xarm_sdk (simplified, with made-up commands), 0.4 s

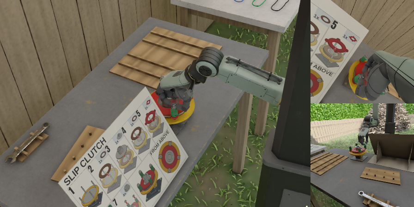R 100 464 142, 0 0 -100, 26 96 0, 12, tips 22 34 129, 23 78 131, 8 52 89, -13 48 79. Base. Camera -866 82 1149, 66 31 -69, 37 -93 -6
arm.set_servo_cartesian([99.7, 464.4, 142.1, -180.0, 0.0, 164.8])
arm.set_gripper_position(91)
arm.move_thumb(22.3, 34.0, 128.8)
arm.move_index(23.1, 78.4, 130.8)
arm.move_middle(8.1, 52.4, 88.5)
arm.move_ring(-13.4, 48.4, 78.7)
base.move(0.0, 0.0, 0.0)

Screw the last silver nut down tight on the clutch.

arm.set_servo_cartesian([99.0, 466.0, 141.8, -180.0, 0.1, 190.9])
arm.set_gripper_position(40)
arm.move_thumb(22.4, 38.2, 128.8)
arm.move_index(24.1, 73.5, 130.8)
arm.move_middle(8.1, 52.5, 89.6)
arm.move_ring(-13.4, 48.4, 79.4)
base.move(0.1, 0.0, 0.0)
